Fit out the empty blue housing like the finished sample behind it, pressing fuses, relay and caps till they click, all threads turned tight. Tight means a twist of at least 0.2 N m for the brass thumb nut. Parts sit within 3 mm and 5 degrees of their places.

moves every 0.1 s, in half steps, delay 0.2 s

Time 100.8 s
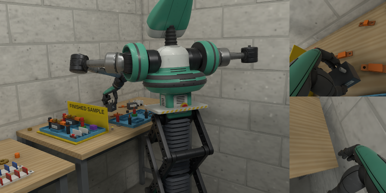C511 R584577733500600499479501598096t515488623i521606624m504606625r487607622l472604602e655524653 L448600680498600501590502457038t515482624i524429625m506429625r490458556l478458551e414528612

L566526475500522500500t503461486r500499500e514516529
L545524484501516498500
L523516490
L508504497
hold
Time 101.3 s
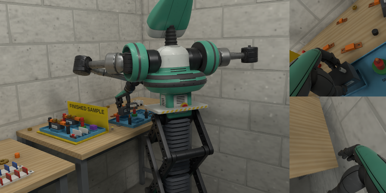C511 R584577733500600499479500598096t515488623i521606624m504606625r487607622l472604602e655524653 L466606674499600501579502439038t515481624i524429625m506429625r490457556l478458551e417531618

hold
hold
L500498500500502500500
L498502499
L497504501498502499500
L497504501
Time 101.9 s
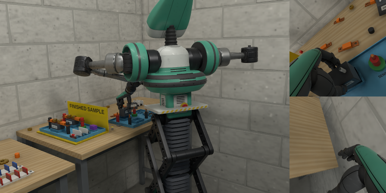C511 R584577733500600500479500598096t515488623i521606624m504606625r487607622l472604602e655524653 L466607674499600501579502439038t515481624i524429625m506429625r490457556l478458551e417531618

L500504500
L500504500
L500504500
L500504500
L500504500
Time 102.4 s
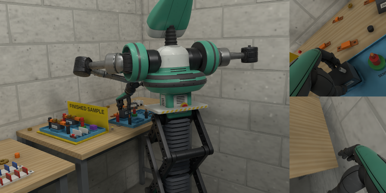C511 R584577733500600500479500598096t515488623i521606624m504606625r487607622l472604602e655524653 L466609674499600500579501438038t515481624i524429625m506429625r490457556l478458551e417532618

L500504500
L501506498
L501508498
L500508500
L500508500
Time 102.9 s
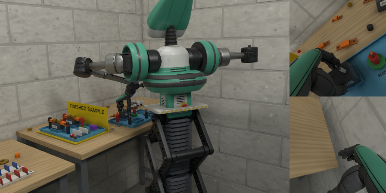C511 R584577733500600500479500598096t515488623i521606624m504606625r487607622l472604602e655524653 L466611674499600500579501438038t515481624i524429625m506429625r490457556l478458551e417533618

L500508500
L500508500t502462487
L500506500
hold
hold
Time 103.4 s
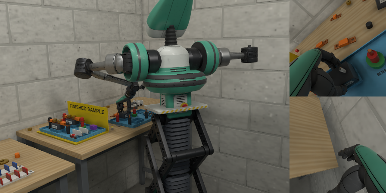C511 R584577733500600500479500598096t515488623i521606624m504606625r487607622l472604602e655524653 L466613674499600500579501438038t514482624i524429625m506429625r490457556l478458551e417535618

hold
hold
L498504499
L498506499
L500498500
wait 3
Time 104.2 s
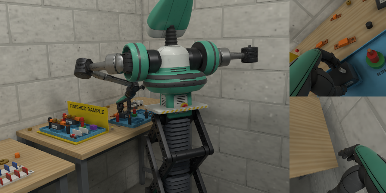C511 R584577733500600500479500598096t515488623i521606624m504606625r487607622l472604602e655524653 L466613674499600500579501438038t514482624i524429625m506429625r490457556l478458551e417535618

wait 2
L498500499t503467490i498516496m500516495
Lt501486497i499507498m500507498
Lt500501500i500499500m500499500
Li500499500
Lt500501500i500498500m500498500
Lt500501500i500498500m500498500
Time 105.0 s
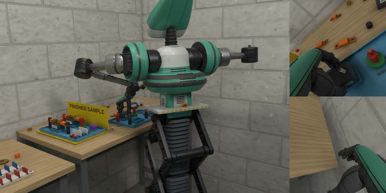C511 R584577733500600500479500598096t515488623i521606624m504606625r487607622l472604602e655524653 L466613674499600500579501438043t514485624i524427625m506427626r490457556l478458551e417535618

Lt500503500i500496500m500496500
Lt500508500i500491500m500491500r500500503l500501501
Lt501505500r500502506l501502505
Lt501502500i500495500r500501504l500502504
Lt501499500r500502505l500501503
Lr500501504l501502503
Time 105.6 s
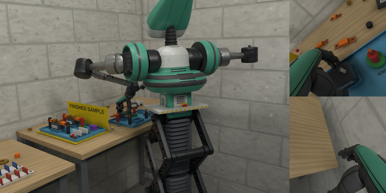C511 R584577733500600500479500598096t515488623i521606624m504606625r487607622l472604602e655524653 L466614674499600500579501438057t515490624i524418625m506418626r490458561l478460555e417535618

Lt500499500r500502503l501501503
Lt500499500r500500502
Lr500500502l500500501
L500492500l500500501
L500484500
L500476500l500499501
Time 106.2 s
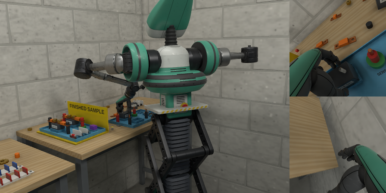C511 R584577733500600500479500598096t515488623i521606624m504606625r487607622l472604602e655524653 L466613674499600500579501438056t515489624i524418625m506417626r490460566l479462558e417535618

L500468500
L500460500
L498454499
L477454508501502498500
L451460519501504498500
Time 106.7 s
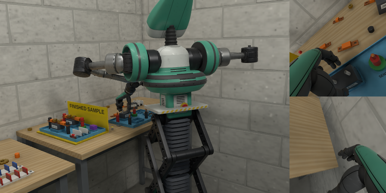C511 R584577733500600500479500598096t515488623i521606624m504606625r487607622l472604602e655524653 L466604674499600500579501438056t515489624i524418625m506417626r490460566l479461559e416531616

L424484528500504500500e482480448
L409510535500506500500e487488452
L400524540502506501500
L398528539502506501500
L399532537502506501500
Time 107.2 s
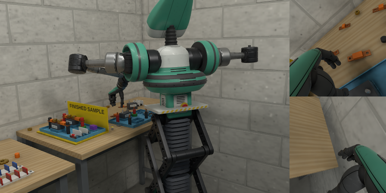C511 R584577733500600500479500598096t515488623i521606624m504606625r487607622l472604602e655524653 L447602682500600500576500435056t515489624i524418625m506417626r490460566l479461559e412527604

L402534536502506501500
L407538534500506500500
L417538531500504500500e502504507
L437532524502504501500
L457522517
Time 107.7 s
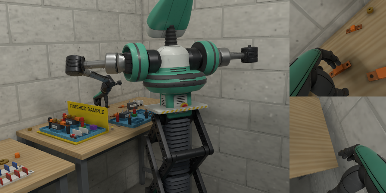C511 R584577733500600500479500598096t515488623i521606624m504606625r487607622l472604602e655524653 L424610691500600500573500431056t515489624i524418625m506417626r490460566l479461559e411529600

L477514508
L492506503
hold
L500498500
Lt500498500i500502500m500502500
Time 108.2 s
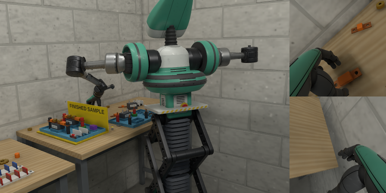C511 R584577733500600500479500598096t515488623i521606624m504606625r487607622l472604602e655524653 L416614694500600501572501430056t515489624i524418625m506417626r490460566l479461559e411530601

L500502500t500493500i500505500m500505500
L500508500t500494500m500505500
L501512498499500502500i500505500m500506500
L501512498t500496500i500505500m500506500
L500512500t500496500i500505500
L498510499t500496500
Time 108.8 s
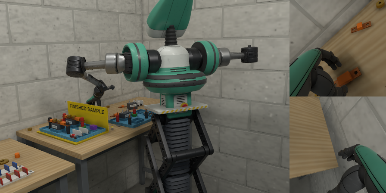C511 R584577733500600500479500598096t515488623i521606624m504606625r487607622l472604602e655524653 L416616694499600501572501430043t515483624i524425625m506425626r490460566l479461559e411531602

L499510497t500493499i500503500m500505499r500500499
L501510498t499500500i500501500m500500499r499500500
L500510500t500501500i500499500m500499500
L500510500i500499500
L500510500
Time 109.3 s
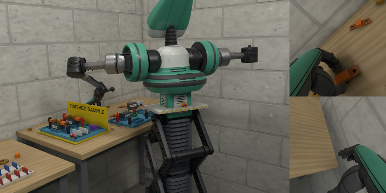C511 R584577733500600500479500598096t515488623i521606624m504606625r487607622l472604602e655524653 L416619694499600501572501430034t515478624i524429625m506429625r490460566l479461559e412532602

L500508500r501500500
L500508500
L500508500
L500500500t500499500
hold
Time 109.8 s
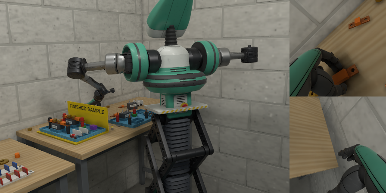C511 R584577733500600500479500598096t515488623i521606624m504606625r487607622l472604602e655524653 L416621694499600501572501430037t515479624i524428625m506427625r490460566l479461559e412533603

L500500500
hold
hold
hold
Lt500496500i500504500m500505500
Li500505500
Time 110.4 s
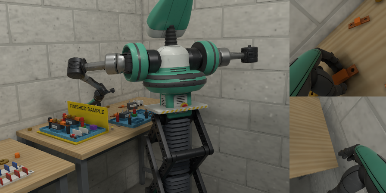C511 R584577733500600500479500598096t515488623i521606624m504606625r487607622l472604602e655524653 L416621694499600501572501430036t515478624i524428625m506427625r490460566l479461559e412533603

Lt500496500m500505500
Lt500496500i500505500m500505500
Lt500496500i500505500m500505500
Lt500496500i500505500m500505500
Lt500495500i500505500m500506500
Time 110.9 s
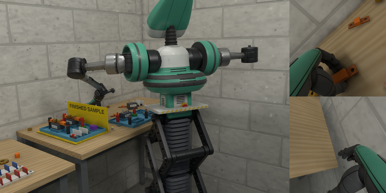C511 R584577733500600500479500598096t515488623i521606624m504606625r487607622l472604602e655524653 L416621694499600501572501430022t515473624i524436625m506436626r490460566l479461559e412533603

Lt500499500i500505500m500501500
L500500500t501494498i500502499m500503498
Lt501486496i499505498m500506497r500500497l500500498
Lt502479494i498508497m500509496l501500497
Lt502479494r500500497
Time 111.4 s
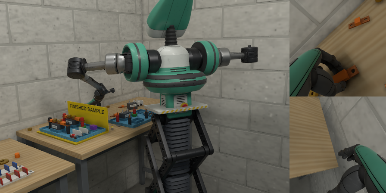C511 R584577733500600500479500598096t515488623i521606624m504606625r487607622l472604602e655524653 L416621694499600500572501430019t515472624i524438625m506438625r490460566l479461559e412533603

Li499510497m499510496r500500497l501499497
hold
Lr500500497l500500498
Lm500510496r499500497l500500498
hold
Lr500499497l500499498
